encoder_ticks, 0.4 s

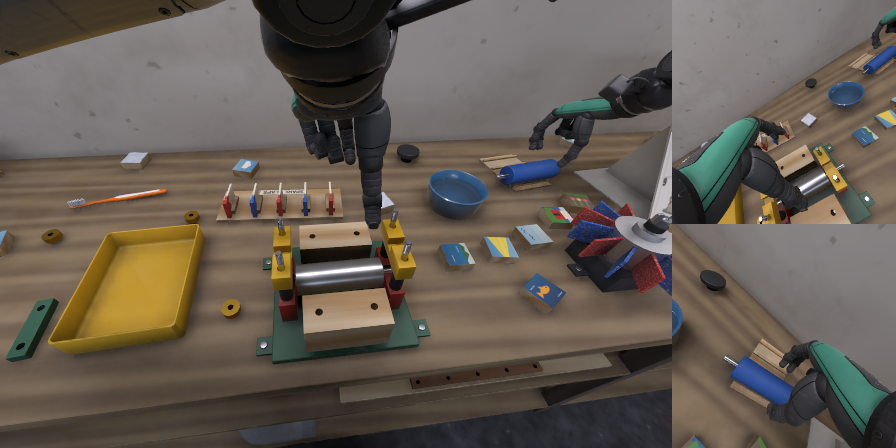R joints 102 64 -89 51 104 -58 -25, 631 -540 84, 1 0 -100, 99 14 1, 56, tips 15 12 124, 23 83 126, 6 82 125, -10 41 66, -21 39 60. L joints 111 20 -73 118 71 -98 96, 401 -74 212, -2 -17 -99, -100 4 1, 96, tips 15 9 124, 24 -103 125, 6 -103 126, -10 -40 63, -22 -40 58. Torso joints 204. Base. Head -7 36. Camera 162 -11 393, 69 -10 -71, -12 -99 2
3211,2772,1031,2628,3232,1387,1765,56,15,12,124,23,83,126,6,82,125,-10,41,66,-21,39,60,3309,2277,1216,3391,2857,931,3135,96,15,9,124,24,-103,125,6,-103,126,-10,-40,63,-22,-40,58,204,0,0,2048,1969,2453

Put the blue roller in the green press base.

3212,2770,1030,2627,3231,1385,1766,56,15,11,124,24,83,126,6,82,125,-10,41,65,-21,39,59,3277,2517,1290,3457,2924,974,2882,96,15,9,124,23,-102,125,6,-103,126,-10,-40,66,-21,-39,59,204,0,0,2048,1968,2453
